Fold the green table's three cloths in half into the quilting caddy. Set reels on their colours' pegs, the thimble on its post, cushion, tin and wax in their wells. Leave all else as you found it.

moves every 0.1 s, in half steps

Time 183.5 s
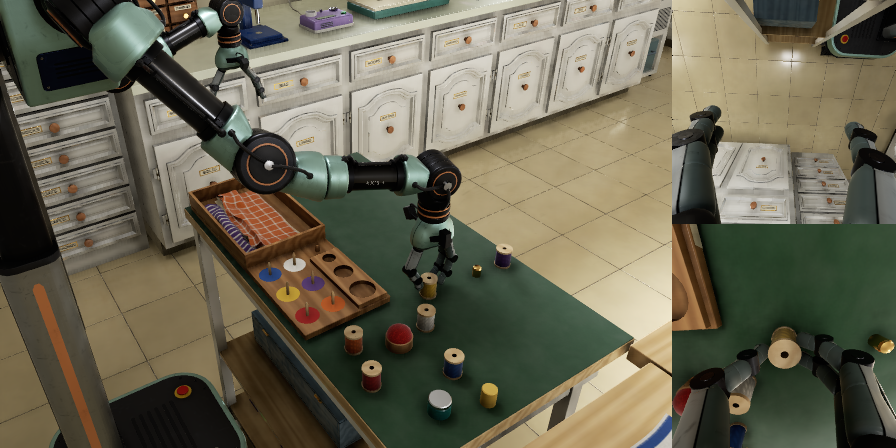C533 R542693495500600500584500554027t500476646i512520647m488520648e467614473 L429663654500600500416500446126t500575645i512426647m488426646e365624611

Rt500508498i500497499m500494498
Rt500513496i500495498m500492497
Rt500510497m500493497
hold
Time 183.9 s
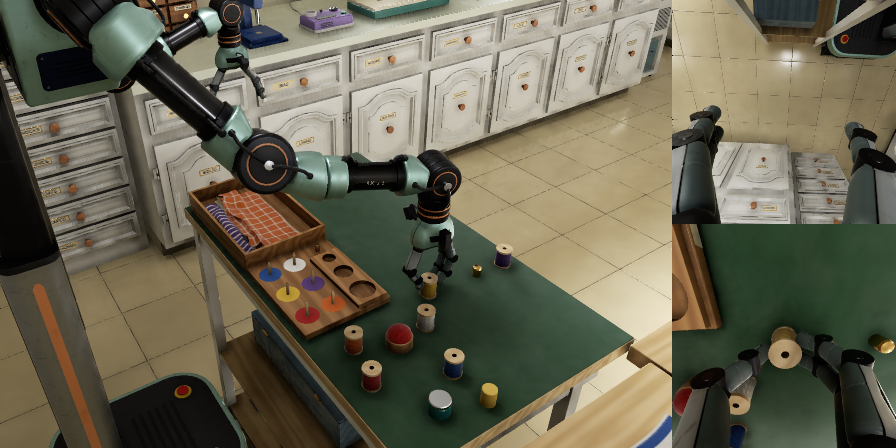C533 R542693495500600500584500554025t500478645i512520647m488520647e467614473 L429663654500600500416500446126t500575645i512426647m488426646e365624611

hold
R496482498i500494498m500492498
R494466499
R492458499t500509497
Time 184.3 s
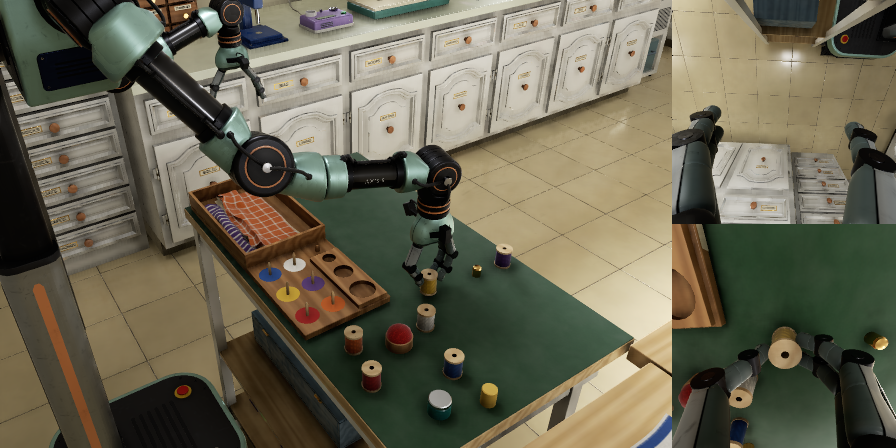C533 R541690495500600500584500554025t500478645i512520647m488520647e466615471 L429663654500600500416500446126t500575645i512426647m488426646e365624611

R488458497
R484462498
R480468498
R472472499
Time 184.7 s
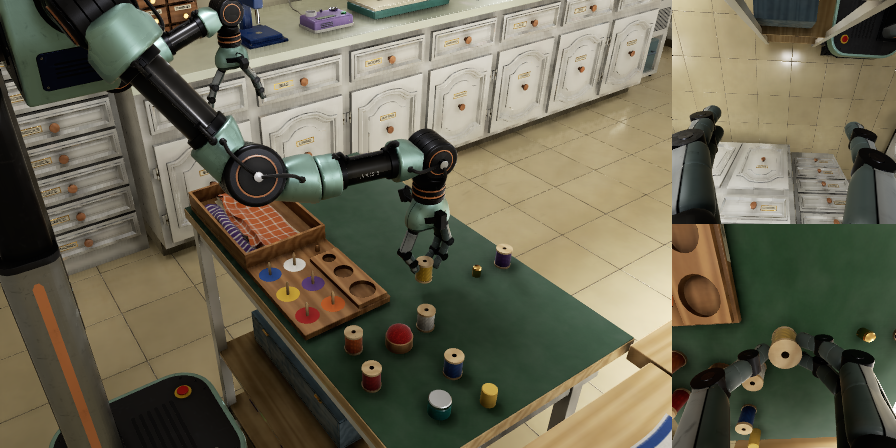C533 R538682495501600500584499554025t500478645i512520647m488520647e463617467 L429663654500600500416500446126t500575645i512426647m488426646e365624611

R462472498
R447472496
R439474495t500510497i500493498m500491497
R433478498t500511496i500492497m500490497
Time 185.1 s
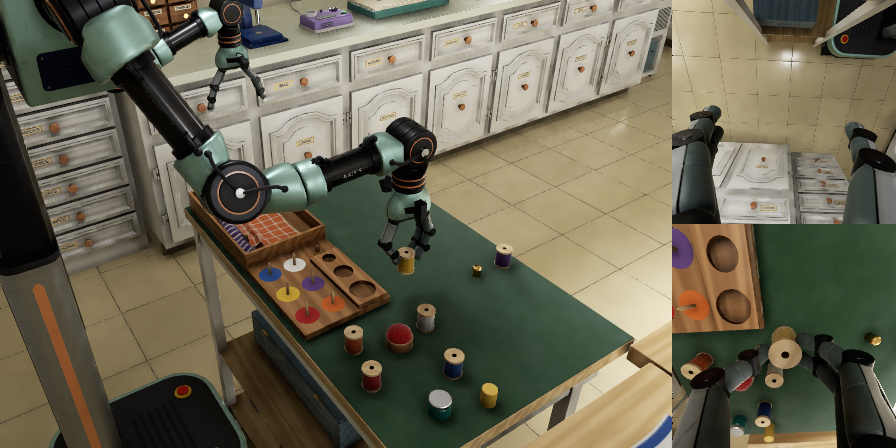C533 R528676494501600500584499554025t500478645i512520647m488520647e456621459 L429663654500600500416500446126t500575645i512426647m488426646e365623611

R427480496
R427486496
R427490496
R431494498
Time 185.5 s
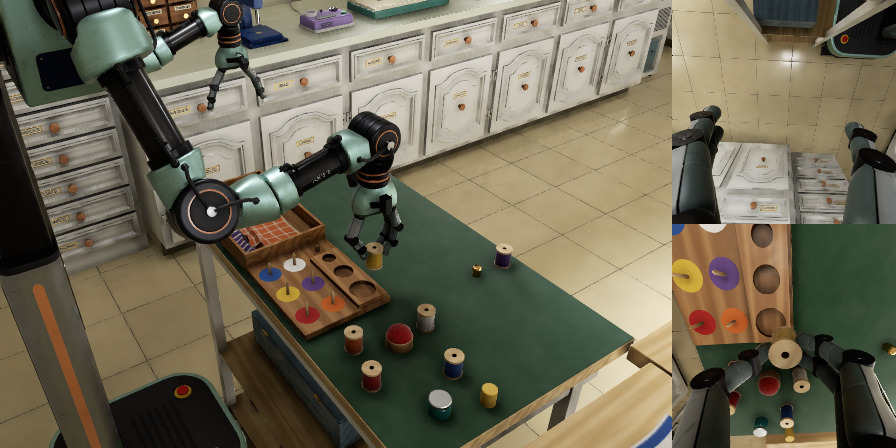C533 R512673494501600500584499554025t500478645i512520646m488520647e446623450 L429663654500600500416500446126t500575645i512426647m488426646e365623611

R433498498
R435500496
R435500496
R435500496498502502500
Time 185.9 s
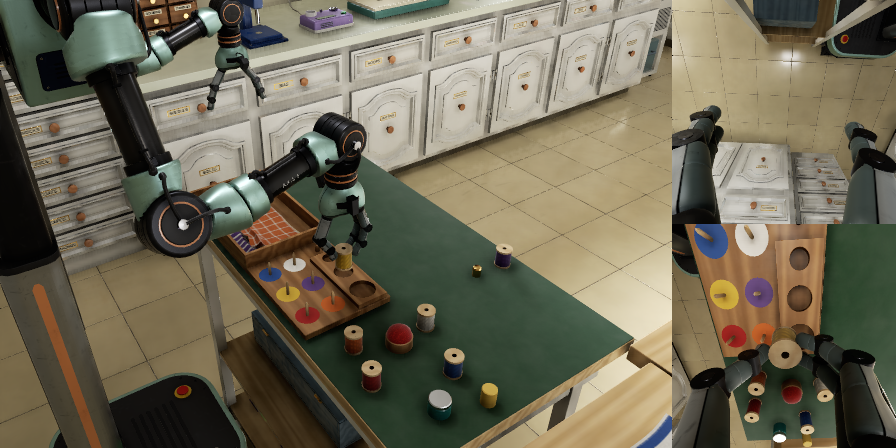C533 R498673493501600500584499554025t500478645i512520646m488520647e436625444 L429663654500600500416500446126t500575645i512426647m488426646e365623611

R437500497
R439500497
R443500495
R447502496
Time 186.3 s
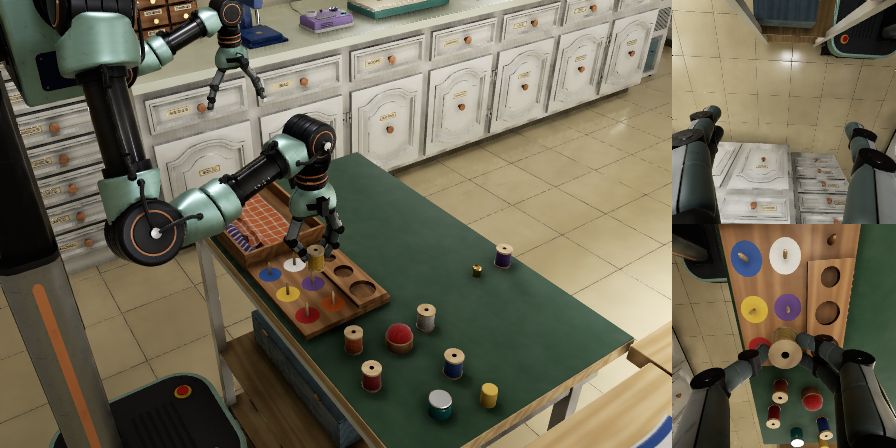C533 R485674493500600499584500554025t500478645i512520646m488520647e426625440 L429663654500600500416500446126t500575645i512426647m488426646e365623611

R451504496
R457506495
R461510496
R466514498
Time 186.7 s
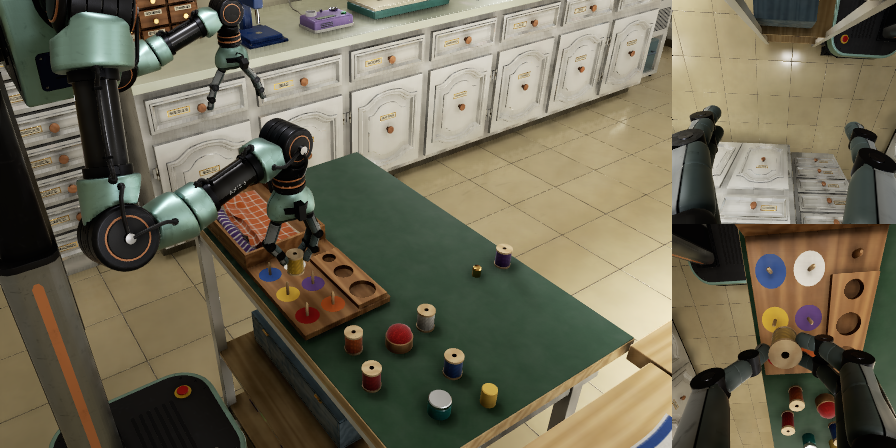C533 R475675492500600499584500554025t500478645i512520646m488520647e417625439 L429663654500600500416500446126t500575645i512426647m488426646e365623611

R471514497
R483508496
R494502499
hold
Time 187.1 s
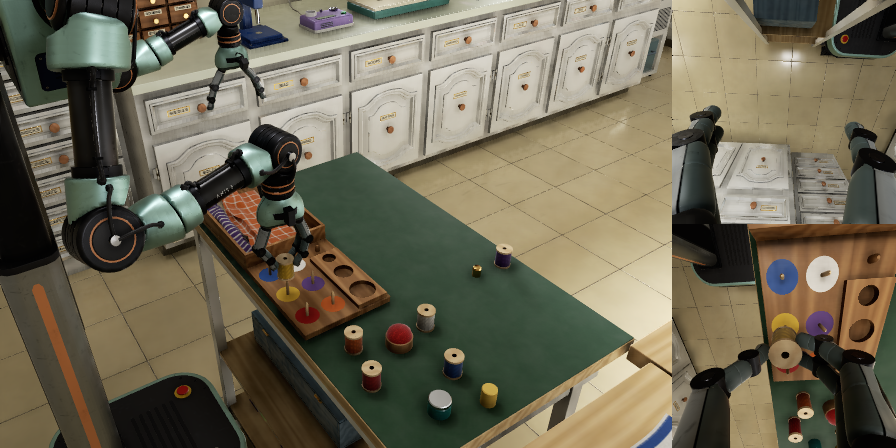C533 R472677492500600499584500554025t500478645i512520646m488520647e413625439 L429663654500600500416500446126t500575645i512426647m488426646e365623611

hold
hold
hold
R498500498
hold
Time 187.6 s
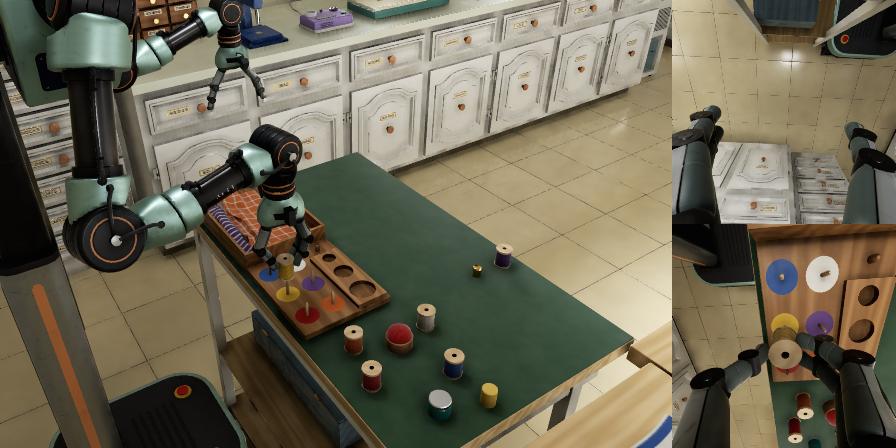C533 R472678492500600499584501554025t500478645i512520646m488520647e413626439 L429663654500600500416500446126t500575645i512426647m488426646e365623611

hold
R500498498
hold
hold
R498500498
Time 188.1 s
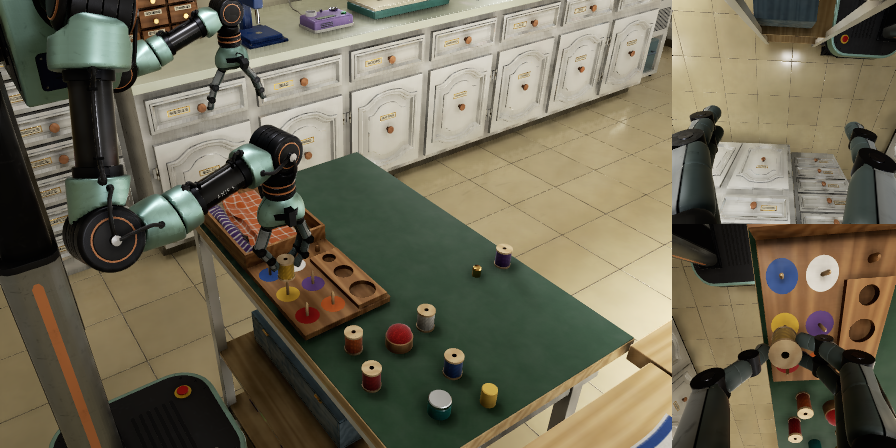C533 R472678492500600499584501554025t500478645i512520646m488520647e413625439 L429663654500600500416500446126t500575645i512426647m488426646e365623611

R498504500
R498508500
R498508502
R498510500
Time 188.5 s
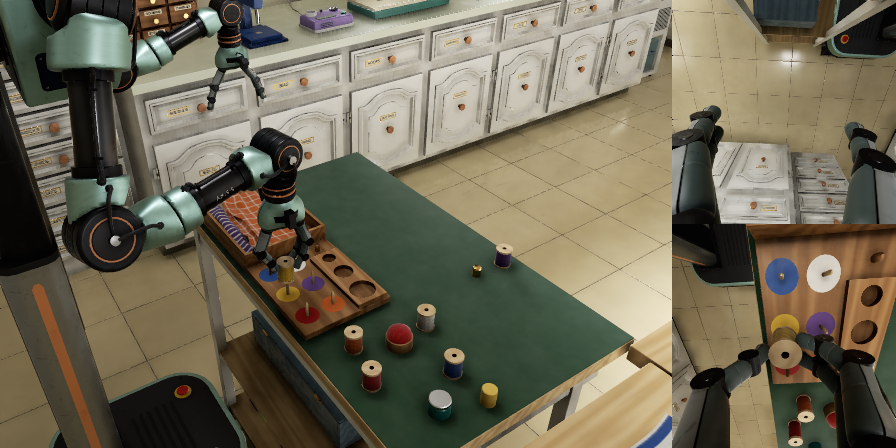C533 R472679492500600499584501554025t500478645i512520646m488520647e412626440 L429663654500600500416500446126t500575645i512426647m488426646e365623611

R498510500
R498510498
R498510498
R498510498
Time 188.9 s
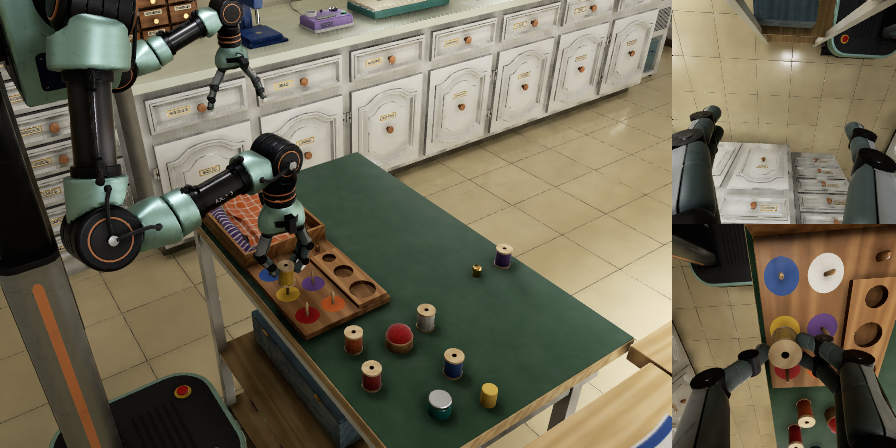C533 R472682492500600499584501554025t500478645i512520646m488520647e411626441 L429663654500600500416500446126t500575645i512426647m488426646e365623611

R498508500
R498508500
R498510498
R498510498
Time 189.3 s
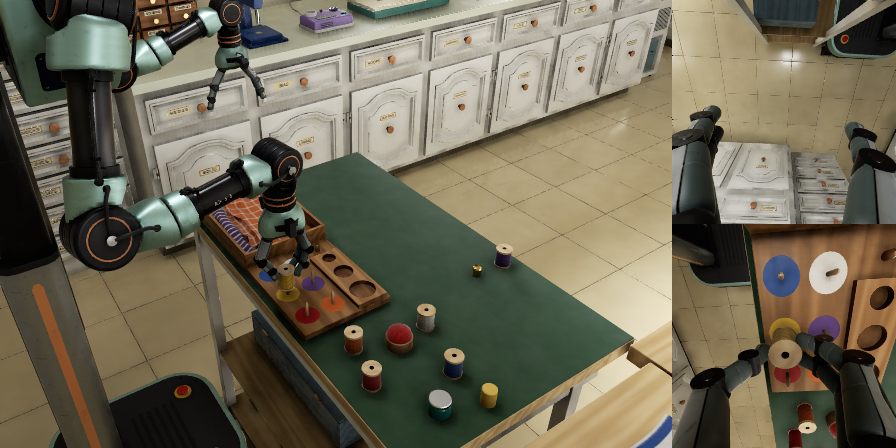C533 R472684492500600499584501554025t500478645i512520646m488520647e410627442 L429663654500600500416500446126t500575645i512426647m488426646e365623611

R498510498
R500510500
R500510500
R498508500
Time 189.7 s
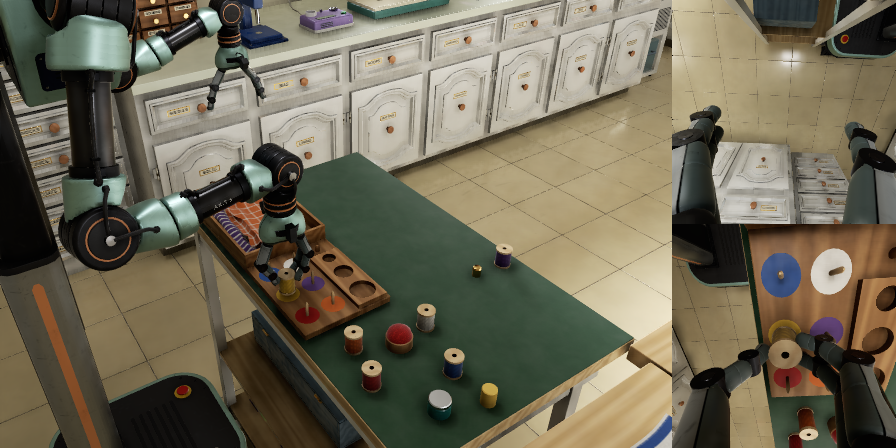C533 R472687492500600499584501554025t500478645i512520646m488520647e410627443 L429663654500600500416500446126t500575645i512426647m488426646e365623611

R498508498
R498508498
R500506498
R500502498
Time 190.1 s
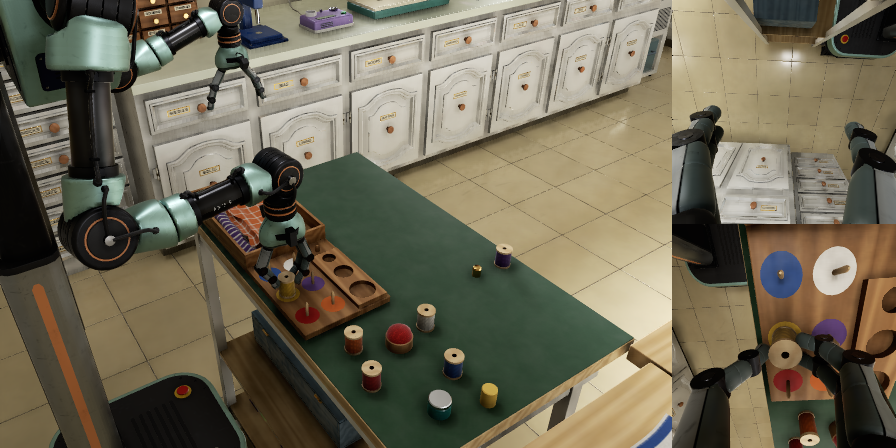C533 R472689492500600499584501554025t500478645i512520646m488520647e409627443 L429663654500600500416500446126t500575645i512426647m488426646e365623611

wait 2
Rt500506498i500496499m500494498
Rt500501500i500499500m500499500
Rt500499500i500501500m500501500
Rt500498500i500503500m500503500
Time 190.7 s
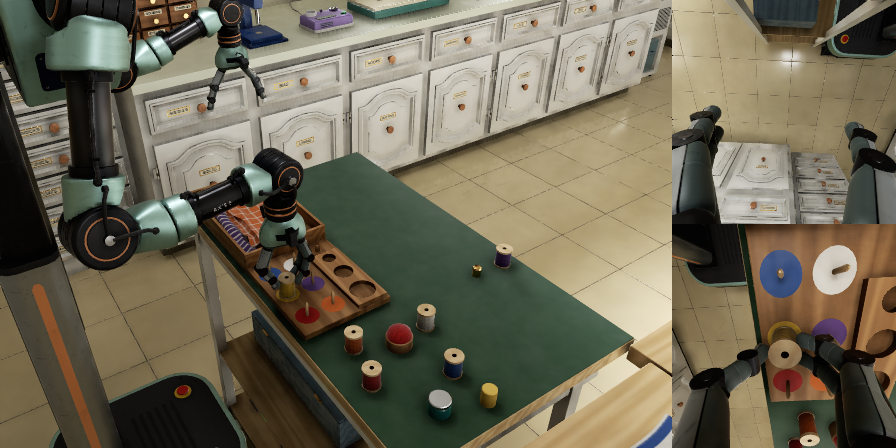C533 R472689492500600499584501554027t500476646i512521647m488521647e409627443 L429663654500600500416500446126t500575645i512426647m488426646e365623611

Rt500497500i500504500m500504500
Rt500493500i500507500m500509500
Rt500489500i500511500m500512500
Rt500492500
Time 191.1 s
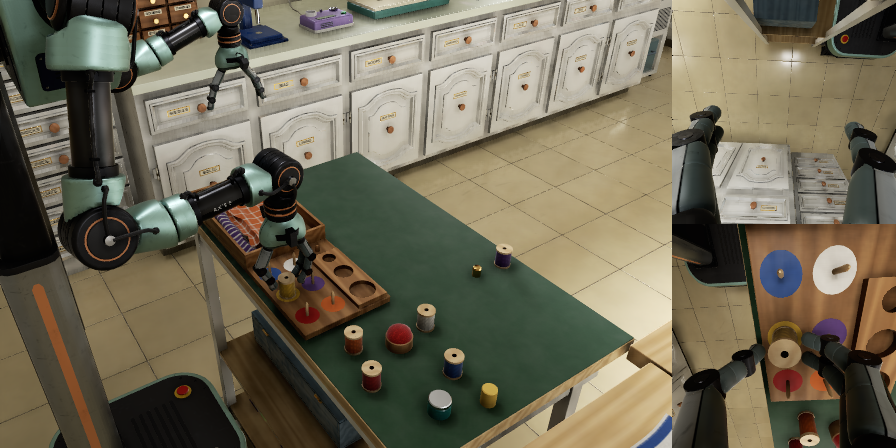C533 R472689492500600499584501554041t500470646i512528647m488529647e409627443 L429663654500600500416500446126t500575645i512426647m488426646e365623611

hold
hold
R498494500
R498484498
